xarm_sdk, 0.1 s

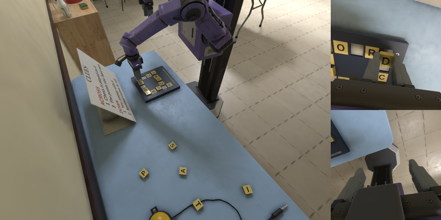R 338 -119 247, 0 0 -100, 0 -100 0, 94. L 508 135 52, 0 0 -100, 15 -99 0, 27. Base. Camera 568 882 673, -16 -58 -80, -94 34 -5
right.set_servo_cartesian([338.5, -118.8, 246.5, 180.0, 0.0, 0.1])
right.set_gripper_position(850)
left.set_servo_cartesian([508.1, 135.2, 52.2, -179.8, 0.0, 8.6])
left.set_gripper_position(242)
base.move(0.0, 0.0, 0.0)

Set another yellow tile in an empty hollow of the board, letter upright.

right.set_servo_cartesian([338.4, -118.8, 246.6, 180.0, 0.0, 0.1])
left.set_servo_cartesian([507.5, 134.2, 48.0, -179.8, 0.0, 8.6])
left.set_gripper_position(0)
